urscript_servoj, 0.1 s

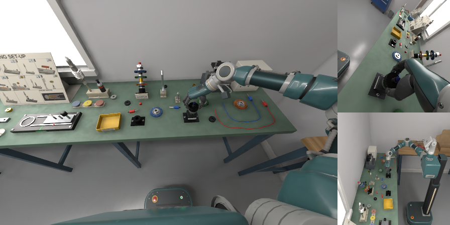R joints 102 58 -113 100 124 -52 -55, 505 -159 108, 0 -2 -100, 14 99 -2, 44, tips 17 17 125, 23 75 125, 6 76 124, -10 43 56, -22 42 51. Torso joints 700. Base. Camera 125 -11 563, 61 -3 -80, -5 -100 -1
servoj([1.7738, 1.0041, -1.9725, 1.7413, 2.1557, -0.8995, -0.9591])
rq_move(138)
set_thumb([0.017, 0.017, 0.125])
set_index([0.023, 0.075, 0.125])
set_middle([0.006, 0.076, 0.124])
set_ring([-0.010, 0.043, 0.056])
set_little([-0.022, 0.042, 0.051])
set_torso([0.700])
set_base([0.000, 0.000, 0.0000])

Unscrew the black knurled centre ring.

servoj([1.6891, 0.8685, -1.8878, 1.5334, 2.3072, -1.2187, -1.4534])
rq_move(178)
set_thumb([0.019, 0.057, 0.111])
set_index([0.022, 0.061, 0.122])
set_middle([0.006, 0.064, 0.121])
set_little([-0.022, 0.042, 0.050])
set_torso([0.702])
set_base([0.000, 0.000, -0.0003])
